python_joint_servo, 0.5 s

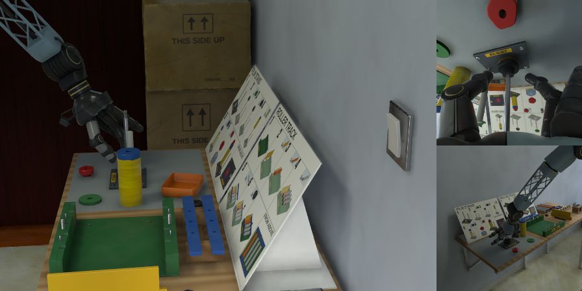R joints -95 80 -31 75 -2 25 -1, 380 755 80, 52 3 -86, -5 100 1, 67, tips 0 -46 175, 30 125 157, 0 44 178, -30 123 159. Torso joints 760. Camera 1217 -962 723, -29 90 -32, 95 30 -1
arm.servo_j([-1.663, 1.390, -0.539, 1.302, -0.031, 0.438, -0.025])
arm.gripper.move(0.067)
arm.move_thumb(0.000, -0.046, 0.175)
arm.move_index(0.030, 0.125, 0.157)
arm.move_middle(0.000, 0.044, 0.178)
arm.move_ring(-0.030, 0.123, 0.159)
torso.move(0.760)

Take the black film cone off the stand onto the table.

arm.servo_j([-1.643, 1.420, -0.536, 1.272, -0.031, 0.432, -0.026])
arm.move_ring(-0.030, 0.125, 0.156)
